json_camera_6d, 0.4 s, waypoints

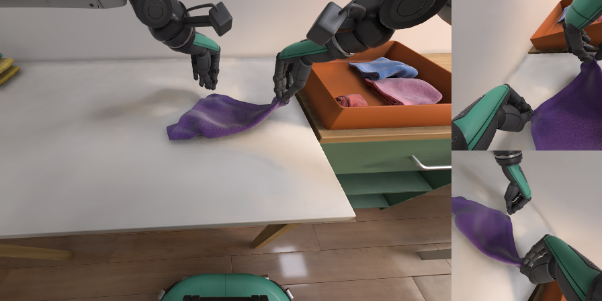R 131 -125 369, -1 58 82, -50 -71 50, 0, tips 15 39 124, 17 56 125, 4 52 126, -13 48 122, -27 50 109. L -40 -170 419, 3 58 82, -44 74 -51, 0, tips 13 -47 122, 21 -50 125, 4 -48 124, -12 -47 122, -28 -49 109. Base. Head 0 32. Camera 1087, 0 -59 -80
{"right": {"position": [0.131, -0.125, 0.369], "rotation": [-0.868, 0.401, -0.294, -0.497, -0.712, 0.496], "gripper": 0.000, "thumb": [0.015, 0.039, 0.124], "index": [0.017, 0.056, 0.125], "middle": [0.004, 0.052, 0.126], "ring": [-0.013, 0.048, 0.122], "little": [-0.027, 0.050, 0.109]}, "left": {"position": [-0.040, -0.170, 0.419], "rotation": [0.896, 0.347, -0.276, -0.442, 0.740, -0.506], "gripper": 0.000, "thumb": [0.013, -0.047, 0.122], "index": [0.021, -0.050, 0.125], "middle": [0.004, -0.048, 0.124], "ring": [-0.012, -0.047, 0.122], "little": [-0.028, -0.049, 0.109]}, "base": [0.000, 0.000, 0.000], "head": [-0.001, 0.559]}

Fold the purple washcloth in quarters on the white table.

{"right": {"position": [0.133, -0.123, 0.368], "rotation": [-0.872, 0.395, -0.289, -0.490, -0.715, 0.499], "gripper": 0.000, "thumb": [0.019, 0.074, 0.106], "index": [0.020, 0.037, 0.117], "middle": [0.005, 0.041, 0.120], "ring": [-0.013, 0.048, 0.122], "little": [-0.027, 0.050, 0.109]}, "left": {"position": [-0.041, -0.171, 0.417], "rotation": [0.896, 0.346, -0.277, -0.442, 0.740, -0.507], "gripper": 0.000, "thumb": [0.015, -0.051, 0.117], "index": [0.022, -0.047, 0.123], "middle": [0.003, -0.052, 0.124], "ring": [-0.013, -0.057, 0.122], "little": [-0.029, -0.057, 0.109]}, "base": [0.000, 0.000, 0.000], "head": [-0.001, 0.559]}
